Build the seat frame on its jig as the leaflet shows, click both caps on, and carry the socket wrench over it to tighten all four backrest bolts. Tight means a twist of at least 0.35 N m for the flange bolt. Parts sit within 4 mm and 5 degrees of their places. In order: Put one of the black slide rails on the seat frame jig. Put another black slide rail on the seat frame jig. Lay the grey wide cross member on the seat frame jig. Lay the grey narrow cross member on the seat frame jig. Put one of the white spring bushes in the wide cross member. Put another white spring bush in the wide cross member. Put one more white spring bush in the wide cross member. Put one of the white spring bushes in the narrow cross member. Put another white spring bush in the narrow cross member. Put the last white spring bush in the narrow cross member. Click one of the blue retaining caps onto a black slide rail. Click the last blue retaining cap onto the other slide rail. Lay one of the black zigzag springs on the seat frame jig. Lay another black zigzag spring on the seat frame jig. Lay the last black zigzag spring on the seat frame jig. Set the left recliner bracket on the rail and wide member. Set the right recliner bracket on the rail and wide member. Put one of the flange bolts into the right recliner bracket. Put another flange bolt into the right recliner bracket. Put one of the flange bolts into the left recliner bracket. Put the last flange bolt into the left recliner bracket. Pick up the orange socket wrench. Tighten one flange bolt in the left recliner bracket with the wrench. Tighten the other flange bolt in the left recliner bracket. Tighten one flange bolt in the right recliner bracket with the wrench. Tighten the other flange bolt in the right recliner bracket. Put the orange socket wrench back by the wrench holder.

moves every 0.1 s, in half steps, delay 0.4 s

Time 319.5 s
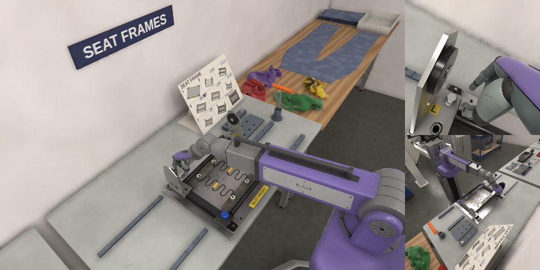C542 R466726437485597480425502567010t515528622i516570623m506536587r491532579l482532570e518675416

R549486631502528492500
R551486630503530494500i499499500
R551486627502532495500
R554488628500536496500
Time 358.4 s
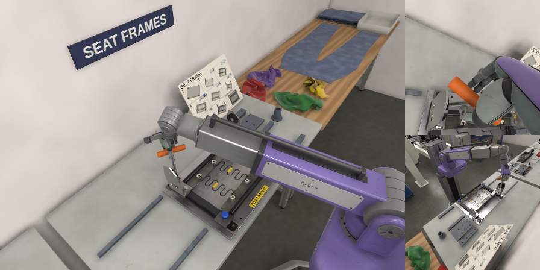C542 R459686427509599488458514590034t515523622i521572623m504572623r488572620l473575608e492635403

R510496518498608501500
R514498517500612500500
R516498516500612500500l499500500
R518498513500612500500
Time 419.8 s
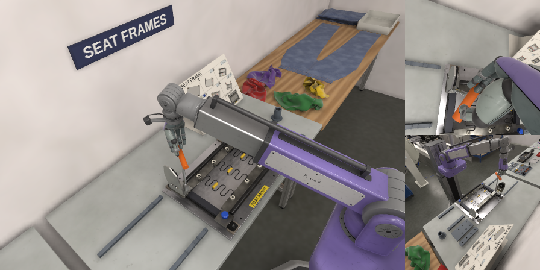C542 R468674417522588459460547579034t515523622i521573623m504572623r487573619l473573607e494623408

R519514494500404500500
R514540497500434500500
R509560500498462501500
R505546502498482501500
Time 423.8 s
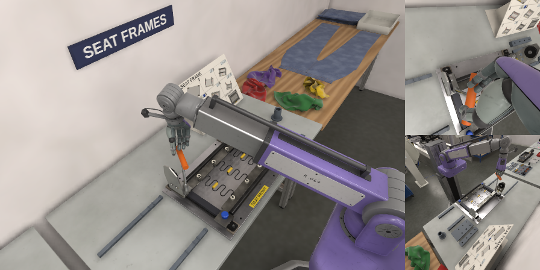C542 R467674419502589454498546589034t515523622i521573623m504572623r487573619l473575608e493623408

R520500487499380503500
R522506495501382513500
R523518504501388522500
R519536510499420528500
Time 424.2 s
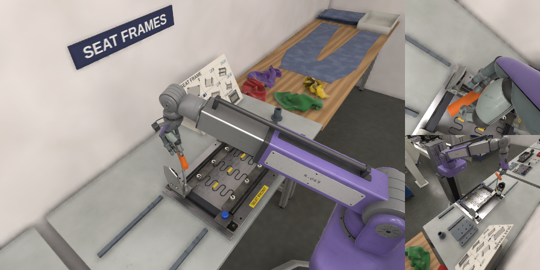C542 R470674416537589472430546555034t515523622i521573623m504572623r487573619l473575608e495623407

R512548514497454527500
R508546510494482519500
R505534504
R502518499499500503500
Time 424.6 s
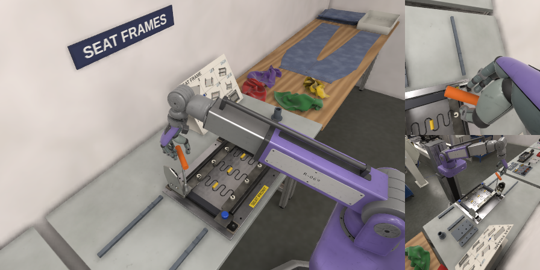C542 R473677416537593505408537487034t515523622i521573623m504572623r487573619l473575608e500625409

hold
hold
hold
Rt500504500i500494500m500497500r500497500l500497500
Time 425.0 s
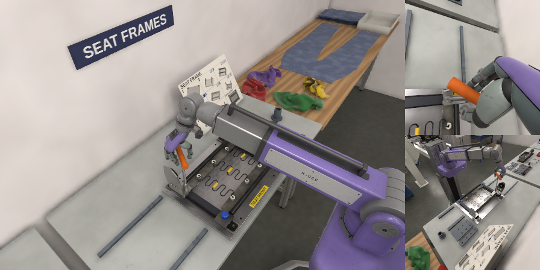C542 R473686417526596507407527474034t515523622i521573623m504572623r487573619l473575608e507634413

Rt500505500i500493500m500495500r500496500l500496500
Rt500505500i500492500r500496500l500495500
Rt500505500i500492499m500495500r500496500l500494500
Rt500504500i500493499m500495500r500496500l500494500
Rt500504500i500494499m500495500r500496500l500495500
Rt500504500m500495500r500496500l500495500
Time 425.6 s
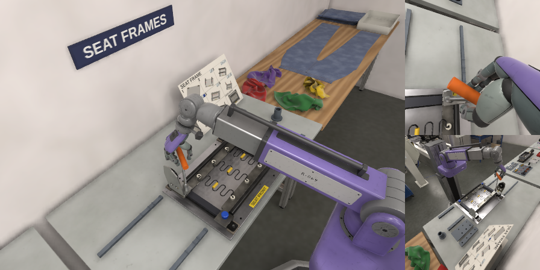C542 R473686417525596507407526474029t515526622i521568623m504570623r487571619l473572608e507635413

Rt501500500i500501500m500495500r500496500l500496500
Rm500495500r500496500l500496500
Rt500503499i500499500m501500500r500495500l500501500
Rt501517494i499491498m501497498r500493500l500499500
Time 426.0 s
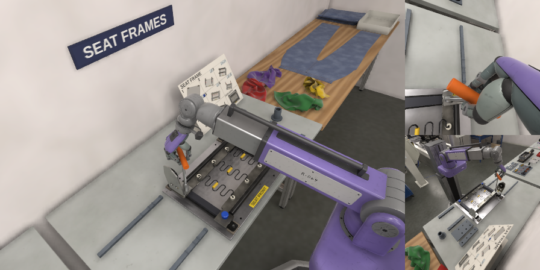C542 R473686417525596507407526474017t515530622i521561622m504564623r487566619l473566608e507635413

Rt503530487i499484495m501494497l500499500
Rt505537481i499480493m500490495r501494498
Rr501493497l500498500
Rt504535482i499480493m500490496r501492497l500498500
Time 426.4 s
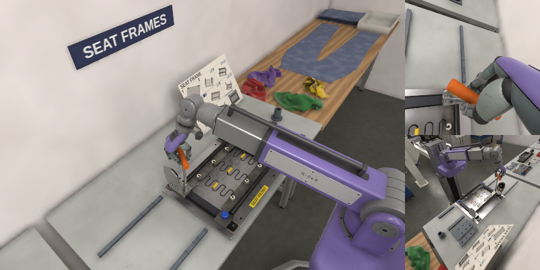C542 R473686417525596507407526474016t515529623i521561623m504560623r487561619l473562608e507635413

Rr501494498l500498500
Rl500497500
Rt503536481l500497500
hold
Rm501492497l501497500
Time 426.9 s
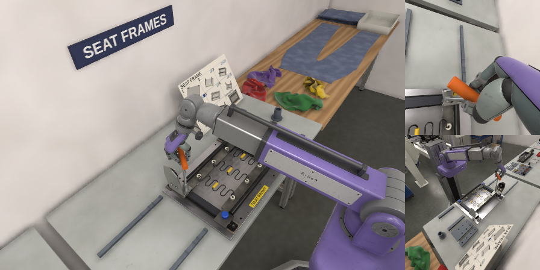C542 R473686417526596507407526474011t516533622i523558622m504559622r487558620l473561608e507635413

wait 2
R503496501500516500500
R501496502500532500500
R500496500500540500500
R500496500500540500500
R500496500500538500500
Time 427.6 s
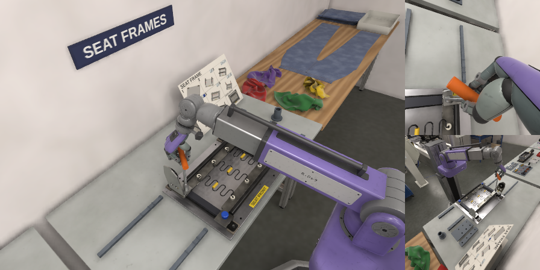C542 R473686417525596507407526474010t516532622i523557622m505558622r488558619l473559608e507635413

R499496503500538500500
R499498503500540500500
R499498503500540500500m500493497r500495498l502498500
R501496502500540500500
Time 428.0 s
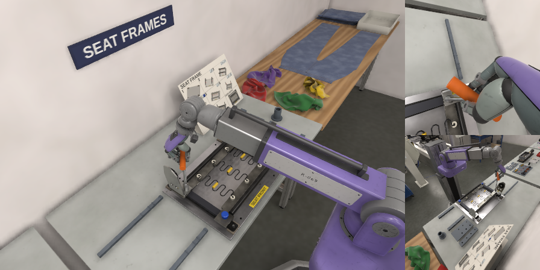C542 R473686417527596500404527498010t516532622i523557622m505558622r488558619l473559608e508635410

R501496502500540500500
R501498502500538500500
R501498502502538499500
R501498502502540499500
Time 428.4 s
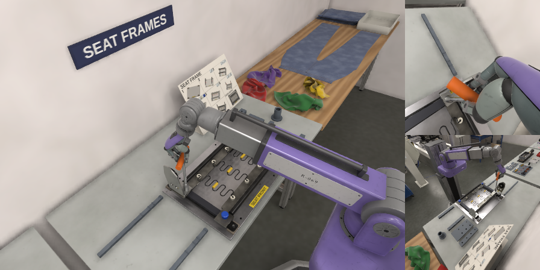C542 R472687418526596493407527524010t516532622i523557622m505558622r488558619l473559608e508636407

R499498503500540500500
R500498504500540500500
R502498504500538500500
R502498504500540500500
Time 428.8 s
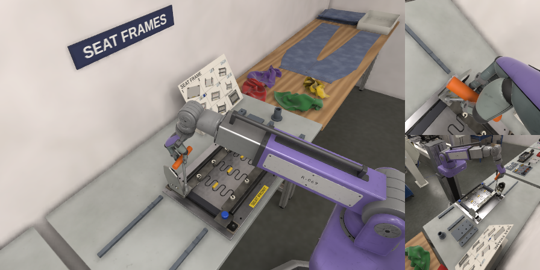C542 R472687418523596487415527546010t516532622i523557622m505558622r488557619l474559608e508636404

R502498504500540500500
R502498504500540500500
R502498504500540500500
R502498504500540500500
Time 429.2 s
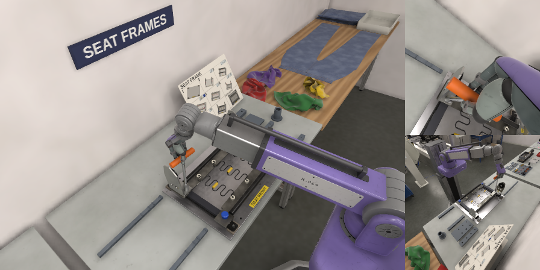C542 R471687418518596480434527570010t516532622i523556622m505558622r488558619l474559608e506636401

R504498503500540500500m500494497r501493497l500496500
R504498503500540500500
R505498504500540500500i497486494
R502498504500532500500
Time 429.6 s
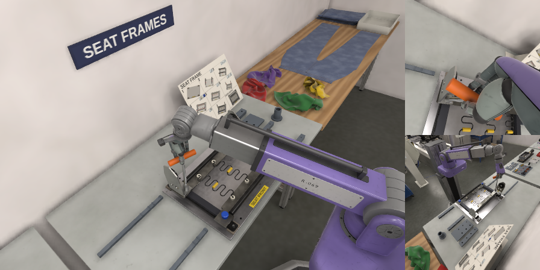C542 R470687419512596476456527586010t515531622i523556621m505558622r487558619l474560608e503636399

R503498501500522500500t507538480m500495498r501493497l499494499
R503498501500516500500
R505498502500516500500
R504498503500518500500
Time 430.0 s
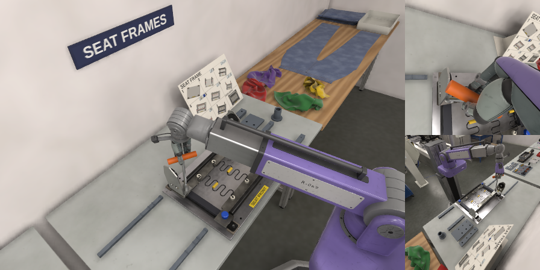C542 R470687419505596474480526594010t513531622i523554621m504558622r488559619l475562608e500636398

R503498501498518501500t509538480i497488495r500493497l497493499
R504498500500496500500
R504498500
Rt511538480i500489496
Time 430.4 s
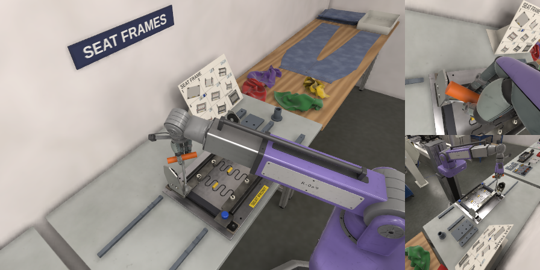C542 R470687419503597474491526596010t512531622i523554621m504558622r488559619l475563608e499636397

hold
hold
R504494498498490501500t506526489i499492497m500497499r501496499l499496500
R503494496498476501500t501506499i499498500m500499500r500499500l499499500
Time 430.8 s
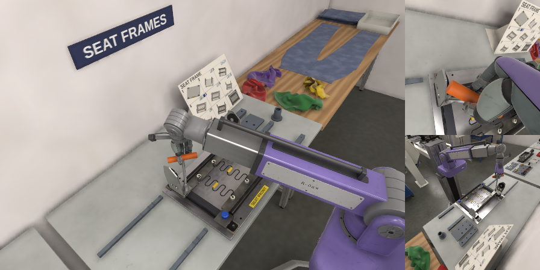C542 R470687420503597474491526596010t512531622i520554621m504558622r487559619l473562608e499636397

R503494496500470500500t499499500i499500500m500501500r500501500l500501500
R503492496500468500500l500502500
R503492496498468501500t499499500i500499500m500501500r500502500l500503500
R504494498498468501500t500500499i500499500m500501500
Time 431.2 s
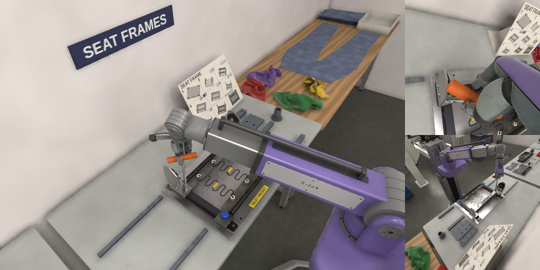C542 R470687419504596474485526595011t514531622i520556621m504559622r488559619l473561608e499636397

R504496498498480501500t500497499i500502501m500504500r500504500l500505500
Rt501496499i500510501m500508500r500507500l501505500
Rt501493499i501516501m500512501r500511500l499510500
Ri501515501m500510501r500510500l499509499
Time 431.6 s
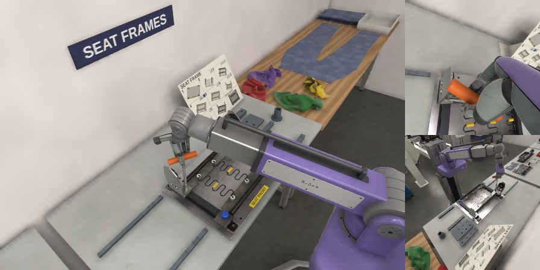C542 R470686418510596475463527589016t513528623i520557622m504560622r487560619l473564608e502635398

Rt501498500i501507500r500506500l499506500
Rm500502500
hold
hold
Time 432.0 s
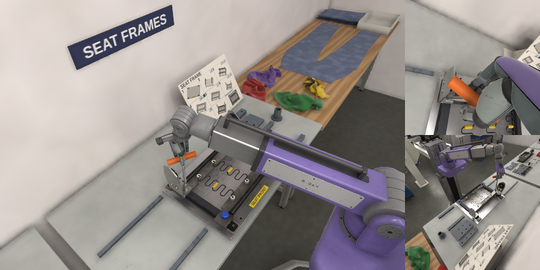C542 R471686418512596475458527586031t514523622i520569624m504569623r487569619l473571608e503635399

R503500501t500501500
hold
hold
hold
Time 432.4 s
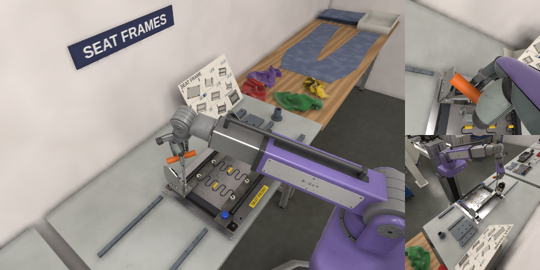C542 R471686418512596475458527587036t515522622i521573623m504573623r487573619l473575608e503635399

Rt500503500i500495500m500497500r500497500l500497500
Rt500505500i500493500m500495500r500496500l500495500
Ri500493500r500496500
Rt500504500i500493499m500495500r500496500l500494500
Rt500503500i500493499m500495500r500496500l500494500
Rt500503500i500494499m500495500r500496500
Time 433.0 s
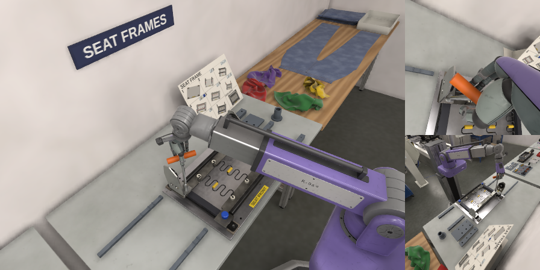C542 R471686418512596475458527587034t515523622i521572623m504572623r487573619l473575608e503635399

Rt500504500m500495500r500496500l500495500
Rt500504500m500495500r500496500l500496500
Rt500499500i500503500m500495500r500496500l500496500
Rm500495500r500496500l500496500
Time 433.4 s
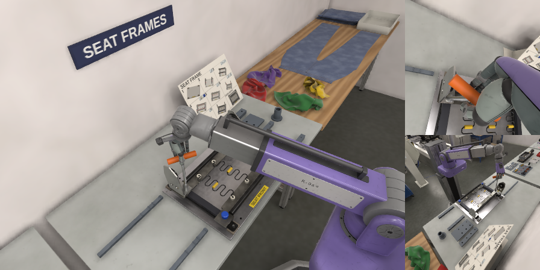C542 R471686418512596475458527587021t515528622i521563623m504566623r487567619l473567608e503635399

Rt500503499i500501500m500500499r500495500l500496500
Rt501512497i500496500m500500499r500495500
Rt502519495i500492499m500499499
Rt501517494i500492498m500495498r500498499
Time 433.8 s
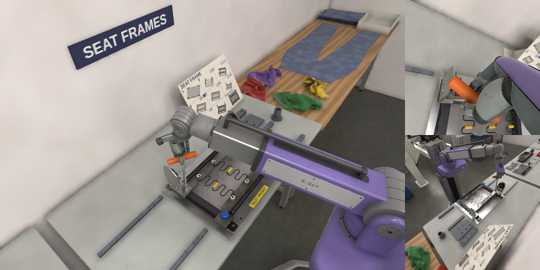C542 R471686418512596475458527587016t515530622i521561622m504560623r487562619l473562608e503635399

Rt501515495i499491498m500493498r501496499
R504494503i499490498l499499500
R506472506r501497499
R509452516500498500500r500497499
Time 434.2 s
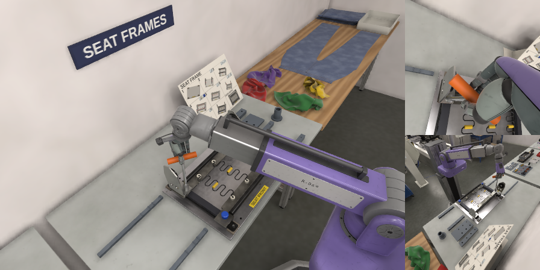C542 R471686418512596475458527587013t516533621i521562623m504561623r487558620l473558608e503635399

R526450543502496499500
R544462572501494497500t500516494i500492498
R556478590501492497500
R560492593501492497500
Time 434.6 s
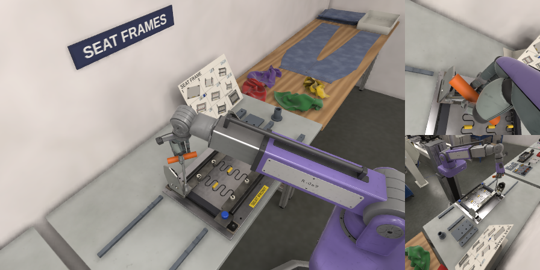C542 R471685419512596475458527587012t516533622i521561622m504559623r488557620l472558608e503634399

R562500592504492498500
R563502593502492499500
R562500596502490499500
R561500594503490501500
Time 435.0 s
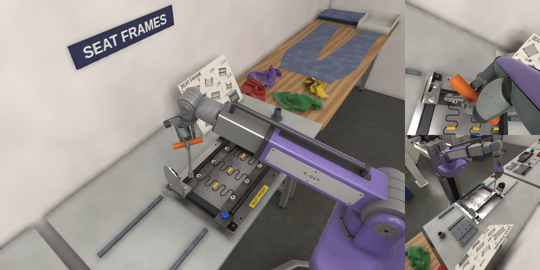C542 R478677431514596476455527585012t516533622i521560622m504559623r487557620l472557608e508628410

R561498594503492501500
R563500593501492502500
R561500594501492502500
R561500594499490503500
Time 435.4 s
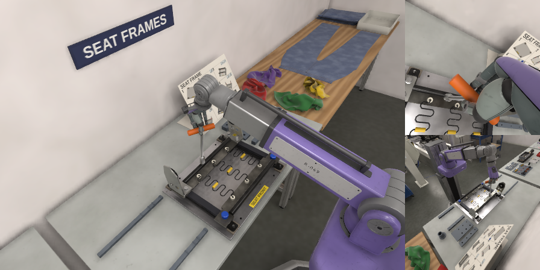C542 R490678450516596478450527582012t516533622i521560622m504559623r487558620l472557608e519628426

R561500594498490501500
R560502593499492498500
R556502590499492498500
R552502586497492499500
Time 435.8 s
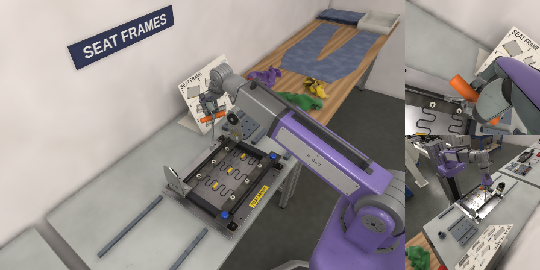C542 R502679470516596479445526579012t516533622i521560622m504559623r487558620l472557608e529629443

R544502572
R533502552500496500500t499516494m501495498r500496499
R519498526
R509496509
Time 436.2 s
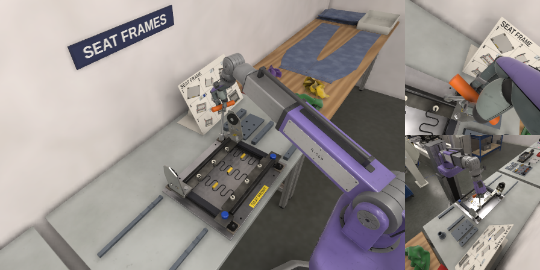C542 R512680486517596478440528575012t516533622i521560622m504559623r487558620l472557608e539629461

hold
hold
Rr501495498
R502496499
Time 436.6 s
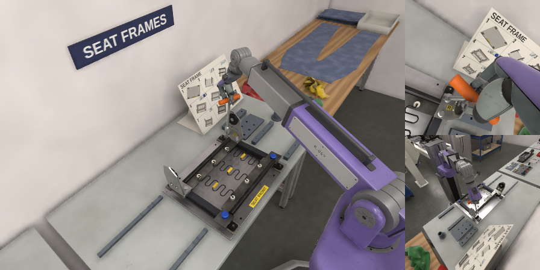C542 R520681500518596478437529572012t515533622i521560622m504559623r487558620l472557608e544630473

hold
R501496497
hold
hold
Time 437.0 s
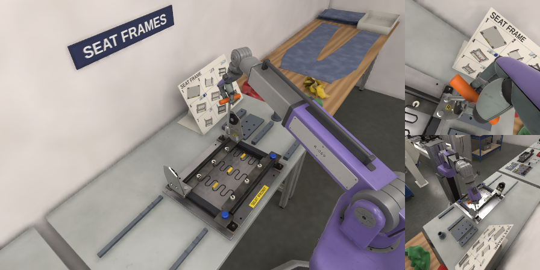C542 R521681500518596478437528572012t515532622i521560622m504559623r487557620l472557608e545630473

hold
R502498499501500497500
R504500500501498497500
R504502500501498497500
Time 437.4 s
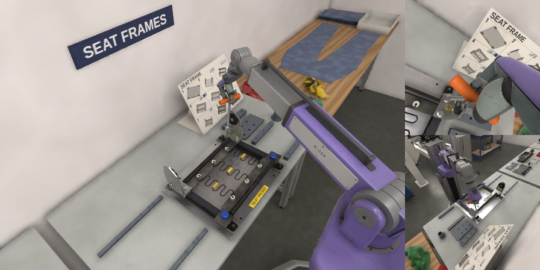C542 R520681500518596478437528572012t515532622i521560622m504559623r487557620l472557608e544630472

R504502500501498497500
hold
R504496498502500499500
R504496498
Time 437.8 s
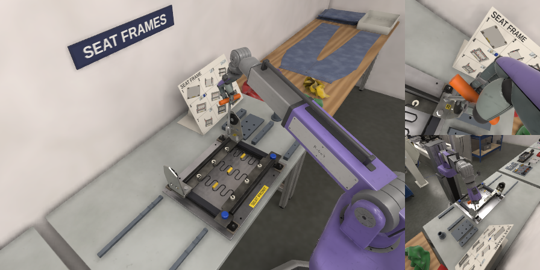C542 R521681500520596479437529572012t515532622i521560622m504559623r487557620l472557608e544630472

hold
hold
R503498501
R502500504
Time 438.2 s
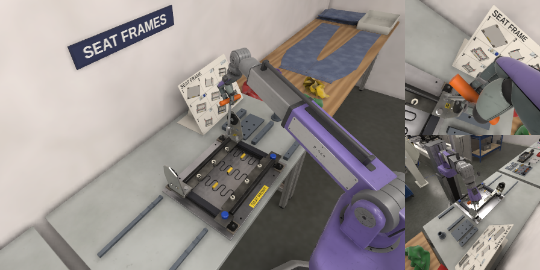C542 R521682500521596479437529572012t515532622i521560622m504559623r487557620l472557608e544630472

R503502505
R501504502
R502506499
R502508499
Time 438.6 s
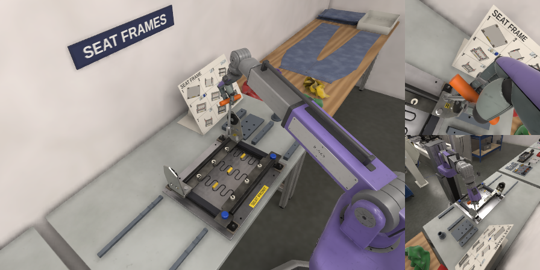C542 R521682501521596479437529572012t515532622i521560622m504559623r487557620l472557608e544631472

R502508499
R502508499t498516494i500493498r501495498
hold
R504500498
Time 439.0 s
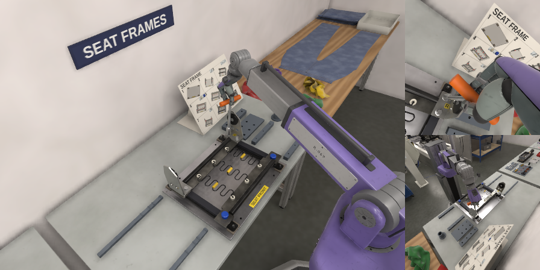C542 R521684501521596479437529572012t515532622i521560622m504559623r487557620l472557608e544632473

R502494499
R502494499
hold
hold
hold
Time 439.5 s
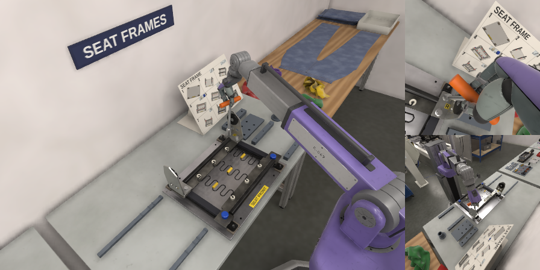C542 R521685501521596479437529572012t515532622i521559622m504558623r488557619l472557608e544634473

hold
Rt499508497i500497499m500498499r500498499
R504498498t501500500i500499500m500501500r500499500
Rt500499500i500501500r500501500l500501500
Rm500501500
Rt499500499i500502500m500501500r500501500l500502500
Rm500502500r500501500l500502500
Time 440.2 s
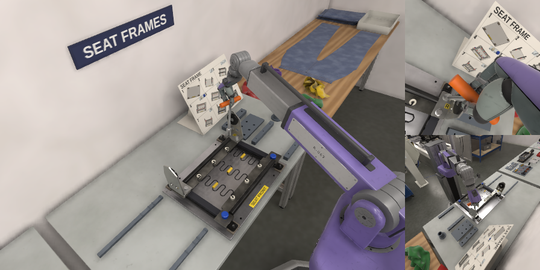C542 R521685501521596479437529572012t515532622i521559622m504559623r488557620l472557608e544633473

Rt500496500i500506501m500505500r500505500l500505500
Rt500492500i500509500m500509500r500512500l499511500
Rt500491500i500510500m500511500r500512500l500514500
Rt500495500r500510500l500512500
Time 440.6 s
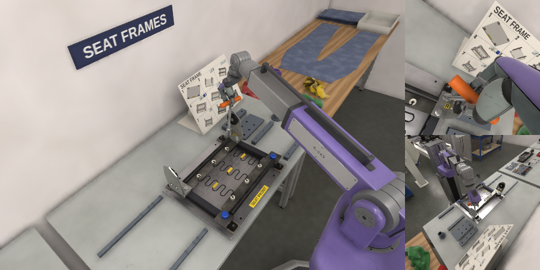C542 R521685501521596479437529572016t515529622i521561623m504560623r488559620l472559608e544633473

Rt500499500
hold
hold
hold
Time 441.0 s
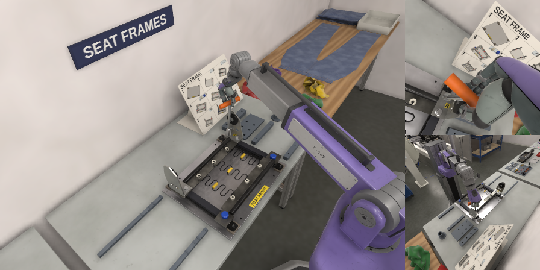C542 R521685501521596479437529572030t515523622i521569624m504568623r488568620l472568608e544633473

hold
R494494494491512496500
R488492491483524489500
R484490491479530486500
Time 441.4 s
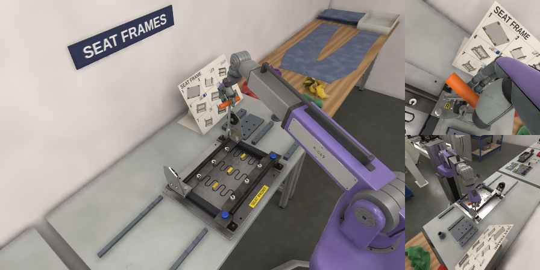C542 R521685501521596479437529572035t515522622i521573623m504573623r487573620l472575608e544633473

R486492492478534489500
R492494502485562494500
R498496513492592498500
R504498516498608501500
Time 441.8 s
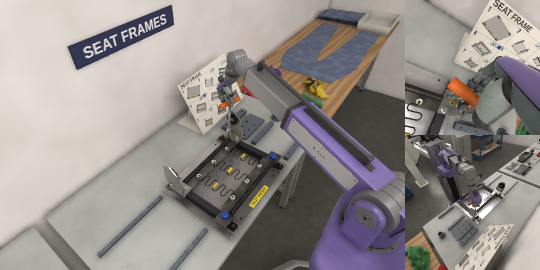C542 R520684500522594472444535575035t515522622i521573623m504573623r487573620l472575608e541632474

R508498519500612500500
R511498517502612499500
R513498516502614499500l500499500
R516498509500612500500
